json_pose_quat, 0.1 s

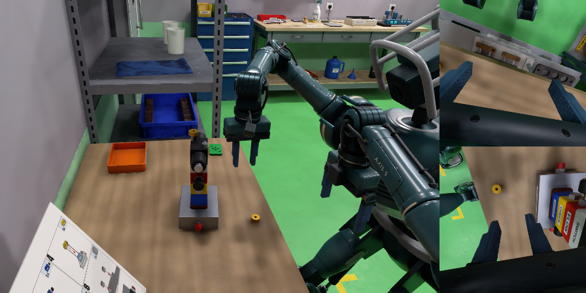R 431 -137 197, 0 0 -100, 100 -9 0, 36. L 290 94 188, 0 0 -100, 0 100 0, 110. Base. Camera 734 556 646, -28 -83 -48, -95 30 3
{"right": {"position": [0.431, -0.137, 0.197], "rotation": [0.001, -0.739, -0.674, 0.002], "gripper": 0.036}, "left": {"position": [0.290, 0.094, 0.188], "rotation": [0.000, 0.000, -1.000, 0.000], "gripper": 0.110}, "base": [0.000, 0.000, 0.000]}

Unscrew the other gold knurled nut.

{"right": {"position": [0.450, -0.149, 0.232], "rotation": [0.001, -0.789, -0.614, 0.001]}}
